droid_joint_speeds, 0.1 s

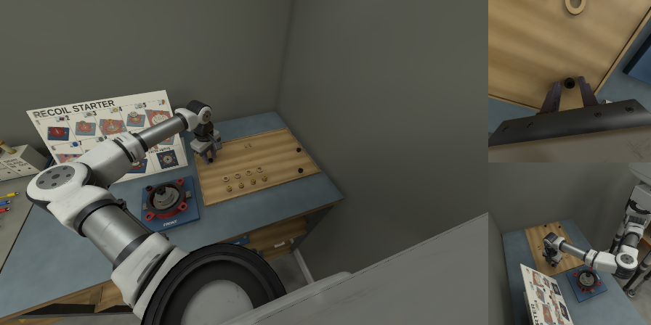R joints -46 93 94 102 88 85 89, 746 -45 31, 0 -1 -100, -58 82 -1, 34. Torso joints 646. Base. Camera 243 -25 574, 61 -21 -76, -32 -95 0

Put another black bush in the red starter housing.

[0.00, 0.00, 0.00, 0.00, 0.00, 0.00, 0.00, 0.89, 0.000, 0.000, 0.000, 0.00]
